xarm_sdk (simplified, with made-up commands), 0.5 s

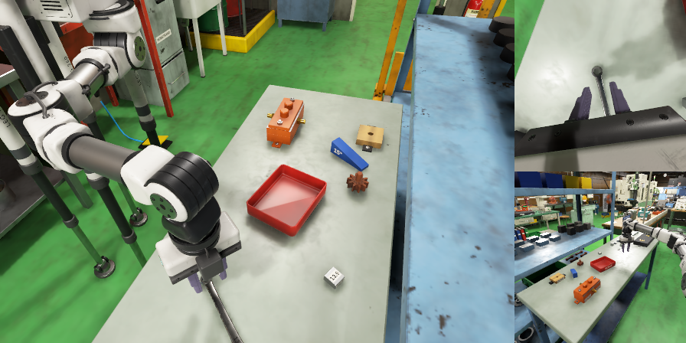R 657 -479 49, -1 1 -100, 69 72 0, 34. Base. Camera 820 -701 536, -21 69 -69, 96 26 -4
arm.set_servo_cartesian([657.0, -478.9, 48.7, -179.9, -0.7, 136.3])
arm.set_gripper_position(263)
base.move(0.0, 0.0, 0.0)

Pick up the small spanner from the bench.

arm.set_servo_cartesian([660.5, -485.0, 34.4, -179.8, -0.5, 136.1])
base.move(0.1, 0.0, 0.0)
